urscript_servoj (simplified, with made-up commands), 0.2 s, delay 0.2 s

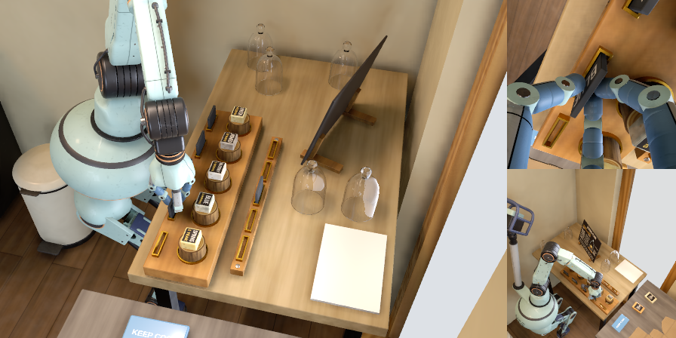R joints 57 5 117 10 55 -62, 203 -315 68, -4 3 -100, 100 -1 -4, 8, tips 0 -15 146, 8 6 144, -8 6 144. Torso joints 149. Base. Camera 555 -1059 1013, -16 67 -72, 97 23 0
servoj([0.9887, 0.0890, 2.0345, 0.1784, 0.9613, -1.0791])
rq_move(241)
set_thumb([0.000, -0.015, 0.146])
set_index([0.008, 0.006, 0.144])
set_middle([-0.008, 0.006, 0.144])
set_torso([0.149])
set_base([0.000, 0.000, 0.0000])

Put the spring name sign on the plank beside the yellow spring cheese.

servoj([0.9647, 0.0360, 1.9630, 0.1638, 1.0804, -1.0298])
rq_move(205)
set_thumb([0.000, -0.022, 0.147])
set_index([0.018, 0.011, 0.146])
set_middle([-0.019, 0.011, 0.146])
